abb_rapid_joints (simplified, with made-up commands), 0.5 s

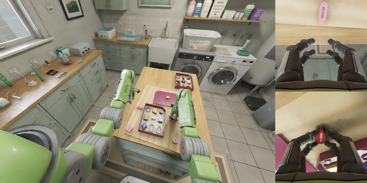R joints -6 22 33 45 136 126 -14, 588 -145 33, 0 0 -100, -91 42 0, 17, tips 18 -16 146, 18 17 147, -18 17 147, -18 -18 147. L joints 4 34 26 44 131 133 125, 624 234 87, 0 0 -100, -100 5 0, 34, tips 18 25 147, 18 -25 147, -18 -25 147, -18 25 147. Torso joints 774. Base. Head 15 45. Camera 86 24 747, 69 18 -70, 26 -97 1
T_ROB_R: MoveAbsJ [-5.5,21.7,33.2,45.1,135.9,125.8,-13.8], v10, fine, tool0;
T_ROB_R: g_MoveTo 17.2;
T_ROB_R: Set_thumb [18.5,-16.4,146.5];
T_ROB_R: Set_index [18.4,16.7,146.9];
T_ROB_R: Set_middle [-18.4,17.1,146.9];
T_ROB_R: Set_ring [-18.4,-17.7,146.7];
T_ROB_L: MoveAbsJ [3.5,33.7,26.4,44.2,131.2,132.6,124.8], v10, fine, tool0;
T_ROB_L: g_MoveTo 34.4;
T_ROB_L: Set_thumb [18.1,25.4,146.9];
T_ROB_L: Set_index [18.4,-25.0,146.9];
T_ROB_L: Set_middle [-18.4,-25.3,146.6];
T_ROB_L: Set_ring [-18.4,25.1,146.6];
Set_torso [774.0];
Set_base [0.0,0.0,0.0];
Set_head [15.0,45.0];

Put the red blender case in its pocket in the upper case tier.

T_ROB_R: MoveAbsJ [-5.6,21.2,35.9,45.0,133.6,129.3,-16.0], v40, fine, tool0;
T_ROB_R: g_MoveTo 1.0;
T_ROB_R: Set_thumb [18.5,-12.6,145.2];
T_ROB_R: Set_index [18.4,10.5,144.7];
T_ROB_R: Set_middle [-18.4,11.0,144.8];
T_ROB_R: Set_ring [-18.4,-10.9,144.3];
T_ROB_L: MoveAbsJ [3.5,33.6,26.4,44.2,131.2,132.7,124.8], v10, fine, tool0;
T_ROB_L: Set_thumb [18.1,25.2,146.9];
T_ROB_L: Set_index [18.4,-25.0,146.4];
T_ROB_L: Set_middle [-18.4,-25.2,146.5];
T_ROB_L: Set_ring [-18.4,25.0,146.5];
Set_base [-0.1,0.0,0.0];
